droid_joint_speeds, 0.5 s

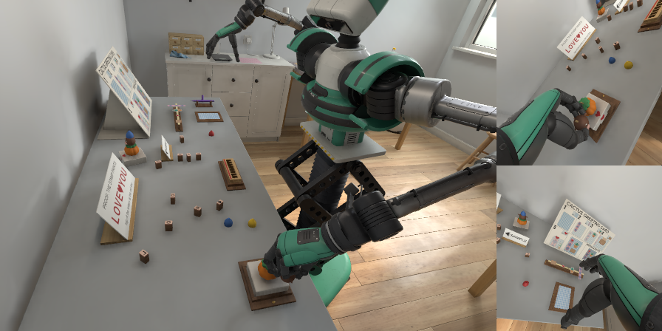R joints 79 118 -45 138 -87 73 -138, 343 -383 306, 1 0 -100, 97 -26 1, 96, tips 15 -12 123, 21 106 124, 4 106 125, -13 107 122, -28 104 102. L joints 72 113 -88 114 117 -34 -43, 361 463 76, 2 0 -100, -89 45 -2, 25, tips 15 -25 124, 24 -64 125, 6 -66 126, -10 -43 56, -22 -42 51. Torso joints 243. Base. Camera 583 775 550, -28 -80 -54, -96 26 10

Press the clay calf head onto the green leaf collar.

[0.00, 0.00, 0.00, 0.00, 0.00, 0.00, 0.00, 0.00, 0.000, 0.000, 0.000, 0.000, 0.000, 0.000, 0.000, 0.000, 0.000, 0.000, 0.000, 0.000, 0.000, 0.000, 0.000, 0.00, 0.02, 0.00, 0.02, -0.01, 0.01, 0.01, 0.89, 0.002, 0.000, 0.000, 0.000, 0.000, 0.000, 0.000, 0.000, 0.000, 0.000, 0.000, 0.000, 0.000, 0.000, 0.000, 0.000, 0.000, 0.000, 0.000]
